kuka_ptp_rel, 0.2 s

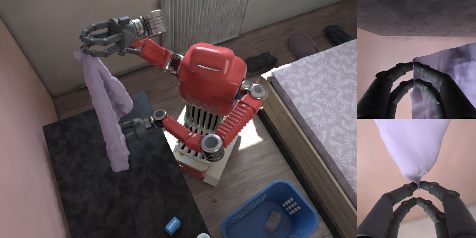R joints 159 15 -77 52 31 -81 -50, 551 -245 1659, 85 -46 26, 47 88 0, 0, tips 18 -2 147, 18 13 147, -18 5 149, -18 -5 149. L joints 102 -9 -107 101 0 -64 14, 502 -307 889, 70 -69 -18, 71 71 0, 0, tips 19 0 146, 18 -9 147, -18 -6 147, -18 4 147. Torso joints 268. Camera 992 244 2355, -43 -19 -88, -43 90 2

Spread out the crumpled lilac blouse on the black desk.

R: PTP_REL {A1 0.14, A2 -0.16, A3 -0.71, A4 -0.09, A5 -0.81, A6 -0.99, A7 0.15}
L: PTP_REL {A1 0.17, A2 0.41, A3 -0.29, A4 0.56, A5 -0.33, A6 0.62, A7 0.33}
L: GRIP(0.6)
